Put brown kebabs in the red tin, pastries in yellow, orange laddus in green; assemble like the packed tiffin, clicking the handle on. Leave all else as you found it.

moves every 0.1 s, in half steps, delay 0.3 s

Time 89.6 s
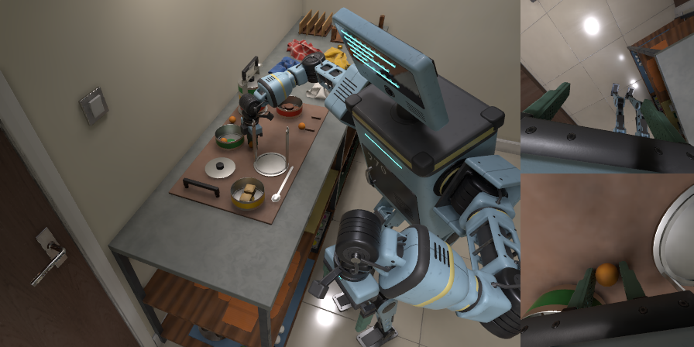C544 R476767573500600500548500413037e545692605 L531684346500600500460500591110e599663334

hold
hold
R500500500500500500497
hold
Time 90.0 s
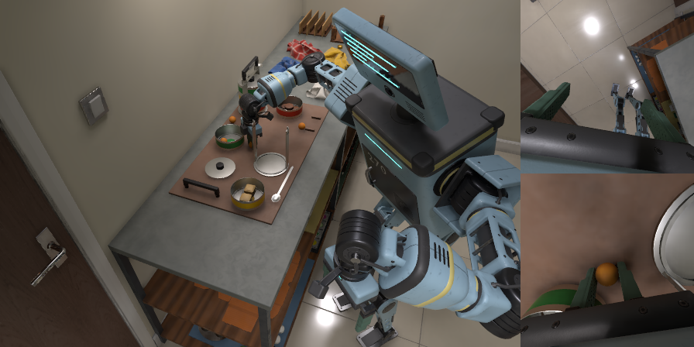C544 R476767573500600500548500413032e544692605 L531684346500600500460500591110e599663334

R500500500500500500496
R500500500500500500509
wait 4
R500476500
R498450502
R493428505
R485420510500502498500
R471432520500504498500
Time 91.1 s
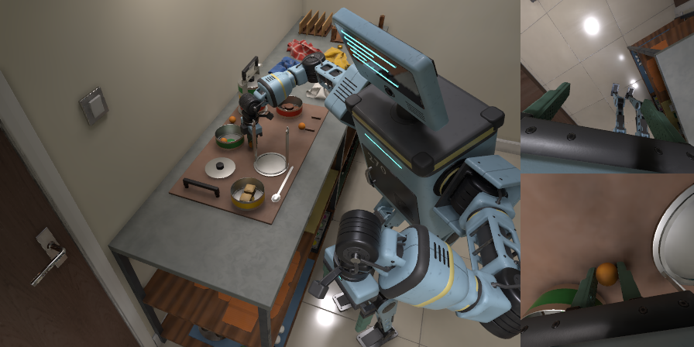C544 R476765573500600500548500413031e545692605 L531685346500600500460500591110e599664334

R458450531
R444476541500502500500
R437498546
R448516540502502500500
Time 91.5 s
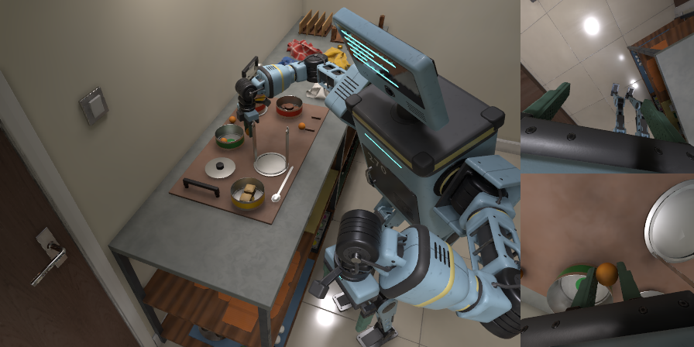C544 R473750576500600500547500412031e545692605 L531684346500600500460500591110e599663334

R464526526
R482520514
hold
R500502500
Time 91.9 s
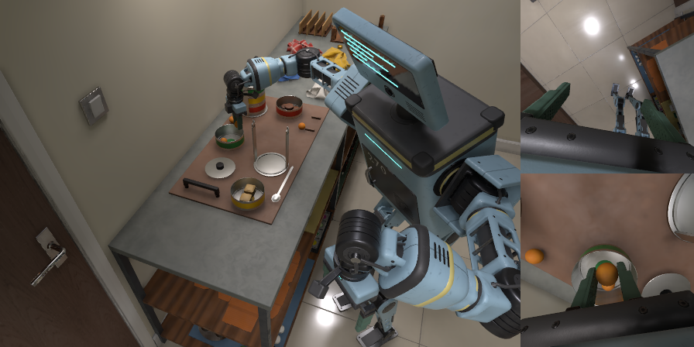C544 R460748585501600499546499411031e536683601 L531684346500600500460500591110e599663334

hold
R500504500
R500522500
R500542500500498500500
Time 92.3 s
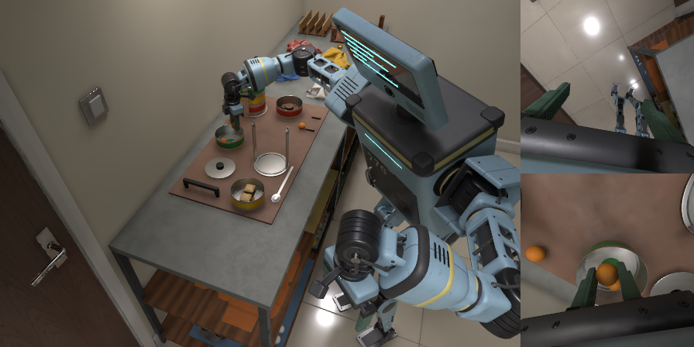C544 R458750586500600500546500411031e533681600 L531684346500600500460500591110e599663334

R498552500
R500552500
R500544500
R500532500
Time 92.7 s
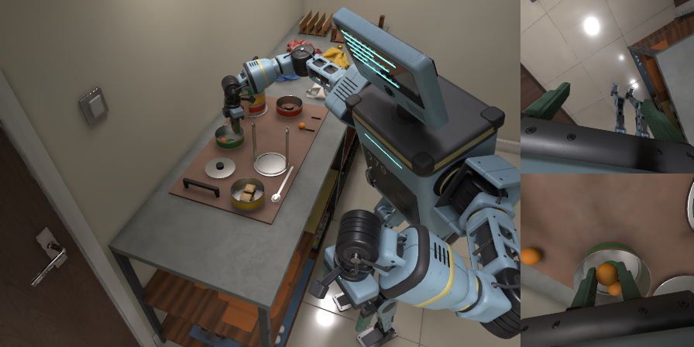C544 R458755586500600500546500411031e532681599 L531684346500600500460500591110e599663334

R500518500
R500508500500500500510
R500504500500500500509
hold
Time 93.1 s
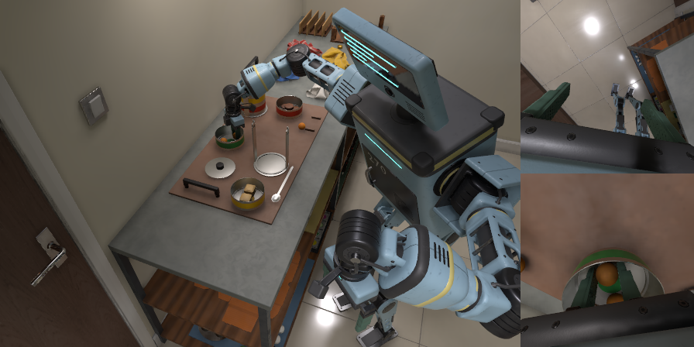C544 R458765586500600500547500412031e528679597 L531684346500600500460500591110e599663334

hold
hold
hold
R500472500
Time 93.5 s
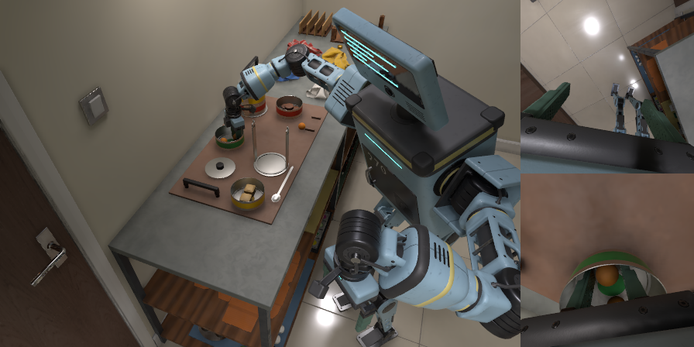C544 R458766586500600500547500411040e527679597 L531684346500600500460500591110e599663334

R500446500
R504440501500498500500
R510448503500494500500
R527464508500484500500
R547482510500474500507e553548525
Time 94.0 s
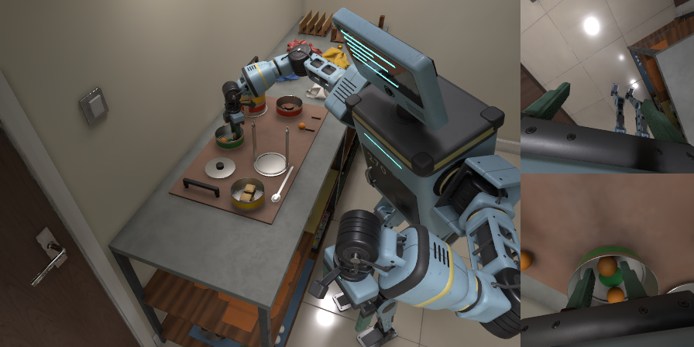C544 R458759586500600500547500412040e530680598 L531684346500600500460500591110e599663334

R563492514500470498500e567550525
R570494517500466498500e570556519
R572496518500464500500e577554516
R571498515500464500500e571548509
